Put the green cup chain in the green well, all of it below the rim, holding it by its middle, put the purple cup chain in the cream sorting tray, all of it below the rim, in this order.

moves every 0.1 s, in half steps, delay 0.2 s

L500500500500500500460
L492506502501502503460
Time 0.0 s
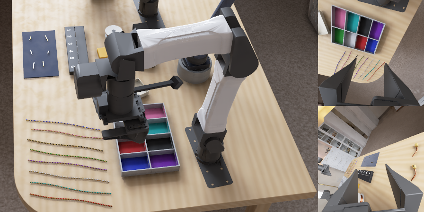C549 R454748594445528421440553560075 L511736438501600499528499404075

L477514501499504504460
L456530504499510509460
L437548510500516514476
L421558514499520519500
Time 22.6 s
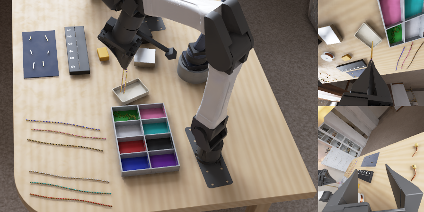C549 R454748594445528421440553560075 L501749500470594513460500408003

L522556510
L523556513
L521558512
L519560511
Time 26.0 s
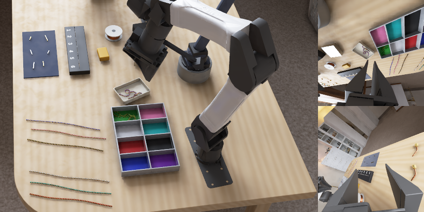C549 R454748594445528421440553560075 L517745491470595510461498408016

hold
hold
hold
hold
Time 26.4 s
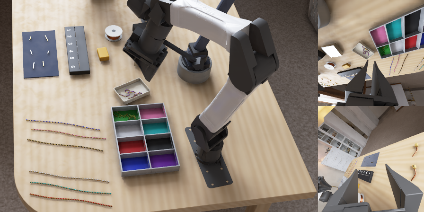C549 R454748594445528421440553560075 L517745491470595510461498408016

done
